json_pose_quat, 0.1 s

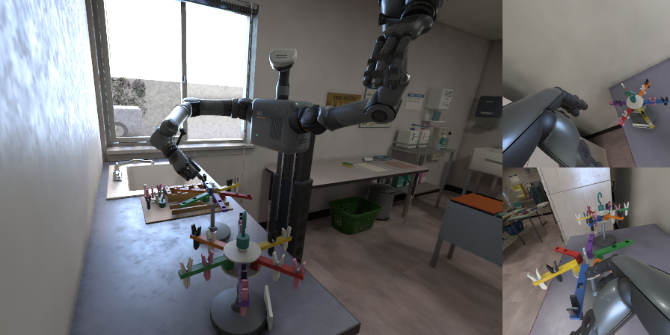R 502 -27 204, -68 26 -69, 46 88 -12, 69, tips 17 -11 122, 29 105 124, 6 44 75, -13 41 67. L 441 606 580, 0 0 -100, -100 0 0, 96, tips 17 13 122, 29 -106 123, 6 -107 125, -18 -107 121. Base. Camera 1023 818 535, -67 -69 -28, -73 68 6
{"right": {"position": [0.502, -0.027, 0.204], "rotation": [0.392, -0.240, -0.887, -0.040], "gripper": 0.069, "thumb": [0.017, -0.011, 0.122], "index": [0.029, 0.105, 0.124], "middle": [0.006, 0.044, 0.075], "ring": [-0.013, 0.041, 0.067]}, "left": {"position": [0.441, 0.606, 0.580], "rotation": [0.000, 0.707, -0.707, 0.000], "gripper": 0.096, "thumb": [0.017, 0.013, 0.122], "index": [0.029, -0.106, 0.123], "middle": [0.006, -0.107, 0.125], "ring": [-0.018, -0.107, 0.121]}, "base": [0.000, 0.000, 0.000]}

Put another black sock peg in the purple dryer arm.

{"right": {"rotation": [0.392, -0.238, -0.888, -0.039], "thumb": [0.017, -0.008, 0.123], "index": [0.028, 0.101, 0.124], "ring": [-0.013, 0.040, 0.067]}}
